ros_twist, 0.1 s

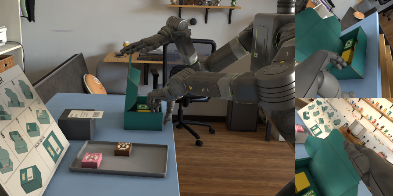R 506 -68 1075, 28 21 -94, 76 55 35, 30, tips 55 103 75, 25 143 97, 5 153 102, -18 145 97, -40 123 85. L 439 124 932, 15 -25 -96, -48 83 -29, 62, tips 15 -8 124, 24 -86 126, 6 -85 125, -10 -40 66, -21 -39 60. Base. Camera 456 1342 1341, 2 -96 -27, -100 -3 3

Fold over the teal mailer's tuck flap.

right_twist: {linear: {x: -0.112, y: -0.007, z: -0.023}, angular: {x: 0.00, y: 0.00, z: 0.00}}
right_gripper: {position: 0.029}
right_thumb: {thumb_x: 0.000, thumb_y: 0.000, thumb_z: 0.000}
right_index: {index_x: 0.009, index_y: 0.004, index_z: -0.010}
right_middle: {middle_x: 0.000, middle_y: 0.000, middle_z: 0.000}
right_ring: {ring_x: 0.000, ring_y: 0.000, ring_z: 0.000}
right_little: {little_x: 0.000, little_y: 0.000, little_z: 0.000}
left_twist: {linear: {x: -0.004, y: 0.001, z: 0.001}, angular: {x: 0.02, y: -0.02, z: 0.00}}
left_gripper: {position: 0.063}
left_thumb: {thumb_x: 0.000, thumb_y: 0.000, thumb_z: 0.000}
left_index: {index_x: 0.000, index_y: 0.000, index_z: 0.000}
left_middle: {middle_x: 0.000, middle_y: 0.000, middle_z: 0.000}
left_ring: {ring_x: 0.000, ring_y: 0.000, ring_z: 0.000}
left_little: {little_x: 0.000, little_y: 0.000, little_z: 0.000}
cmd_vel: {linear: {x: 0.000, y: 0.000}, angular: {z: 0.00}}
